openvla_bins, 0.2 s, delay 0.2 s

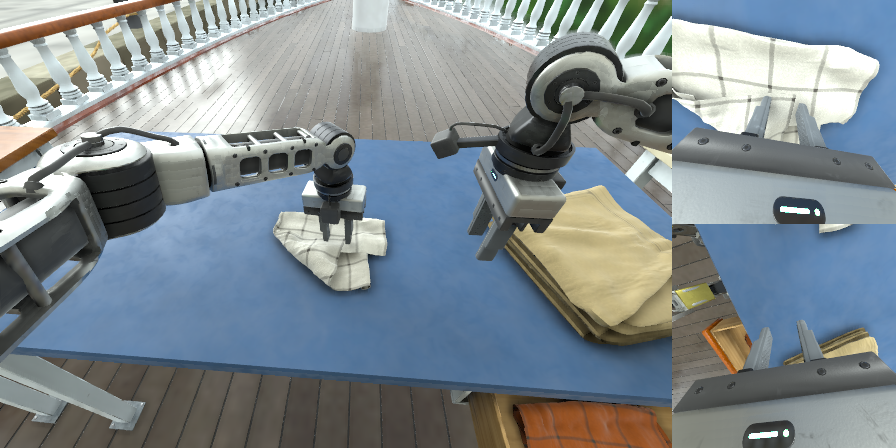R 202 21 397, 0 71 71, 8 -71 70, 36. L 3 25 601, 5 71 70, 97 12 -19, 36. Base. Head 2 45. Camera 1268, 0 -71 -71

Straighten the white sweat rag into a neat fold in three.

128 128 128 128 128 128 83 128 130 129 128 128 128 83 128 128 128 128 128
